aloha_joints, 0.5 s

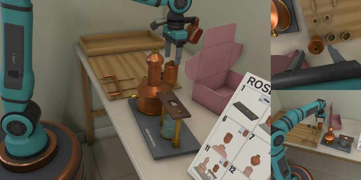R joints 9 5 99 0 76 -17, 697 -100 135, 0 0 -100, -14 99 0, 74. Camera 324 -1004 531, 21 84 -49, 97 -23 2
[0.155, 0.090, 1.722, 0.000, 1.329, -0.292, 0.67]

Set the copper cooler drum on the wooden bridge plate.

[0.155, 0.103, 1.785, -0.001, 1.252, -0.291, 0.67]
